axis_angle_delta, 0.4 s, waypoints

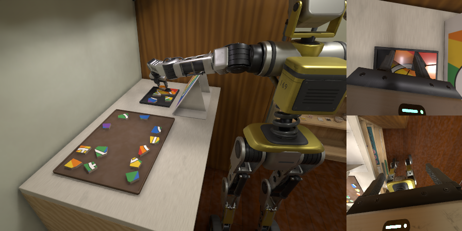R 321 -118 1258, 0 0 -100, 0 -100 0, 110. L 538 563 906, 49 -19 -85, -37 -93 0, 50. Base. Camera -667 423 1441, 84 5 -54, 5 -100 0

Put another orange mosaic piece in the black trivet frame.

left position: 0.0 0.0 -1.3; rotation: -0.84 -0.54 0.07 0.1; gripper: 4.2
base: 0.0 0.0 0.0
